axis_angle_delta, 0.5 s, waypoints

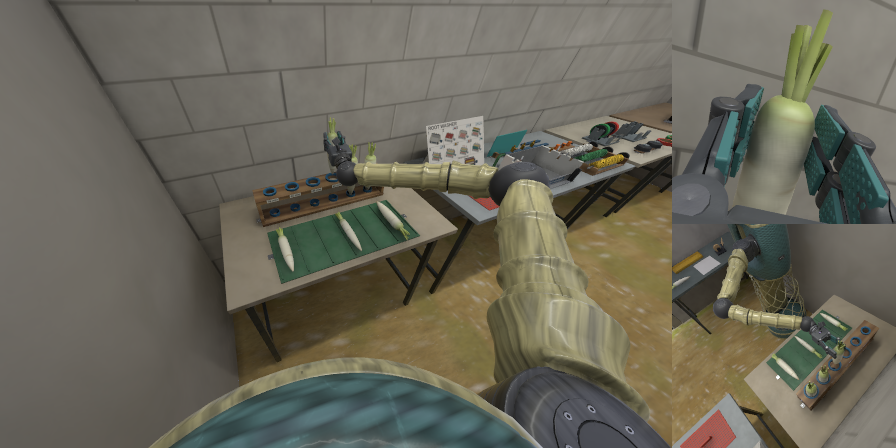R 1024 -273 1113, 99 -3 14, -3 -100 0, 46. Camera 129 -24 1511, 69 -20 -69, -28 -96 0

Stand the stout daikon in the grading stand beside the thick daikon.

position: -0.1 -0.2 -9.3; rotation: -0.22 -0.95 -0.22 0.1; gripper: 3.6
